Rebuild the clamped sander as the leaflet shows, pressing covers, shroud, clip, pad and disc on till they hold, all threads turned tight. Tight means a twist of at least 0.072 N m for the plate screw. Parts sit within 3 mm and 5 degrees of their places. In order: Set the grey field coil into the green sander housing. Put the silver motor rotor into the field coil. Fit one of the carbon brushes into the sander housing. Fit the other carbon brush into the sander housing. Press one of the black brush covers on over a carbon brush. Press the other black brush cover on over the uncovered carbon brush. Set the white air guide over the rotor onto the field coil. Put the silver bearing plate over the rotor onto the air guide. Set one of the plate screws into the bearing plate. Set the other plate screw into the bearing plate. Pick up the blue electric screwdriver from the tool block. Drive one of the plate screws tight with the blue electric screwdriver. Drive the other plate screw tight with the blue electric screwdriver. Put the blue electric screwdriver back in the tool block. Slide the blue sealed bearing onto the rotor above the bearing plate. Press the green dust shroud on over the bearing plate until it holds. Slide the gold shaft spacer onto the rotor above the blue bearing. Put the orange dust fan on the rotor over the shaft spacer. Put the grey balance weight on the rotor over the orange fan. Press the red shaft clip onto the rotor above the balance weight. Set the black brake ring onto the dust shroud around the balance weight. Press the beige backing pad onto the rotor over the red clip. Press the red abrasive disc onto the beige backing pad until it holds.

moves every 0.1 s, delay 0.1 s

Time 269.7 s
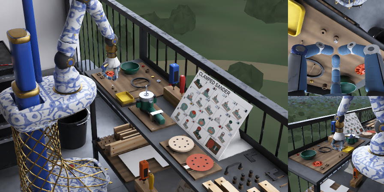C530 R453805828500600500452500588013t500486632i512507632m487507632e421673802

R500520499
R500520499
R500516499
R500511500
R500506500
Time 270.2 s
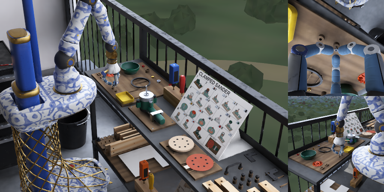C530 R453815828500600500452500588013t500486632i512507632m487507632e428677807

hold
hold
hold
R500499500500499501500t500505500i496498500m504498500
hold
R500500500500500500500t500505500i496498500m504498500
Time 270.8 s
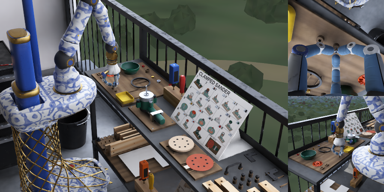C530 R453816828499600500452500588009t500488632i511506632m489506632e429678808

Rt500504500i496498500m504498500
Rt500504500i496498500m504498500
Rt500501499i499499499m501499499
Rt500502497i496497496m504497496
Ri495497495m505497495
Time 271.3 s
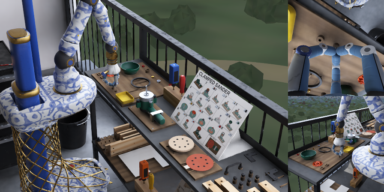C530 R453815828500600500452500588003t500491633i508505633m491505633e429678808

Rt500503497m504498496
Ri496498497m504498497
hold
hold
R500496500
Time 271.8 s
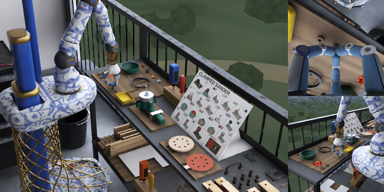C530 R453816828500600500452500588003t500491632i508505632m491505632e429678808

R500492500
R500490500
R500490499
R503488496500502500500
R508485492500505500500
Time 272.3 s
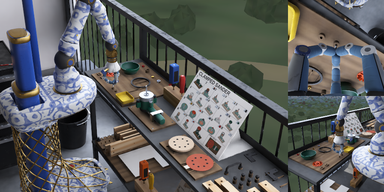C530 R453812827500600500452500588003t500491632i508505632m491505632e427676806

R515485485500510500500
R520487479500514500500
R524489473500517500500
R528489470500519500500
R529489469499519500500
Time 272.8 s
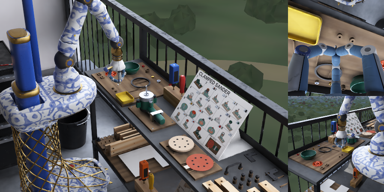C530 R463805817500600501473499596003t500491632i508505632m491505632e425673799

R529489469499519500500
R529489469499520500500
R529489469500520500500
R529489469500520500500
R529489469499519499500
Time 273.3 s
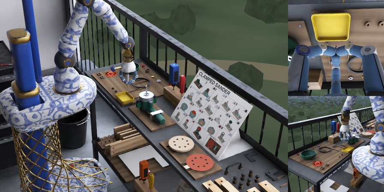C530 R478799801499600501509499600003t500491632i508505632m491505632e428673793

R529489469499519499500
R528490469499519500500
R527491471500519500500
R525494474500517500500e514507500
R519499480499512499500
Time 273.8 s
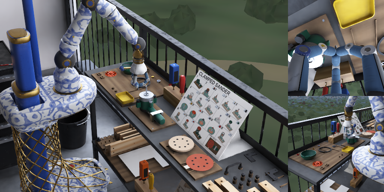C530 R493794786499600501542499591003t500491632i508505632m491505632e434675790

R512504487499508499500
R506504493
hold
hold
R499500501
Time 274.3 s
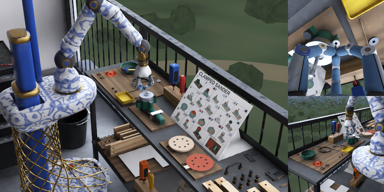C530 R498795781500600500551500586003t500491632i508505632m491505632e438678790

hold
R498501501
R497502500
R498504500
R499504500
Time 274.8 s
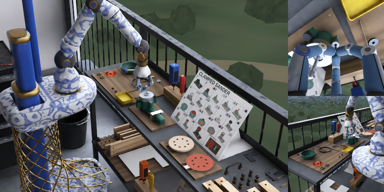C530 R497795781500600500551500586003t500491632i508505632m491505632e438678790

R500505500
R500505500
hold
hold
R500500500
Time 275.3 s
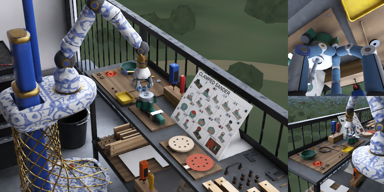C530 R497797781500600500551500586003t500491632i508505632m491505632e439679790

hold
Rt500503499i497498498m503497498
Rt500501499i499499499m501499499
Rt500499500i501500500m499500500
Rt500498500i501501500m499501500
